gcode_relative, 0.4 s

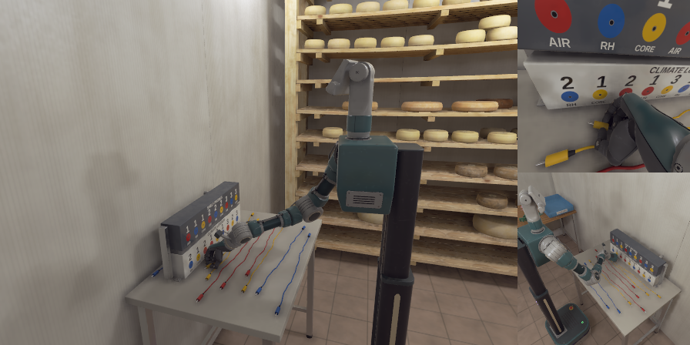R 624 -46 -3, 26 38 -89, 82 -57 0, 2, tips 18 34 106, 19 57 108, 6 44 66, -10 41 59, -21 40 53. Base. Camera 121 1009 733, 24 -93 -27, -97 -25 -2

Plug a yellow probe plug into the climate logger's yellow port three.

G91 G1 X-0.1 Y40.4 Z7.4 A0.1 B0.2 C7.0 S0.4
